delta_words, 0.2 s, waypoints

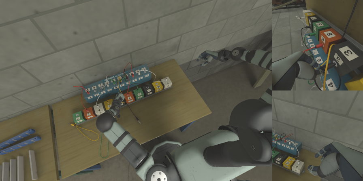R 349 726 561, -55 82 -16, -26 1 97, 16, tips 12 19 104, 13 59 105, 5 36 62, -8 34 56. L -207 991 470, -51 64 58, -74 1 -67, 0, tips 12 -33 105, 14 -46 106, 5 -36 62, -9 -34 55. Base. Camera 1915, -6 89 46, 100 6 0

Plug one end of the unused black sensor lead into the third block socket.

R right 0t500500500i500500500m500500499r500500500 L right 1 down 12 near 4 tipaway 0t501486495i502514495m501500498r500500498
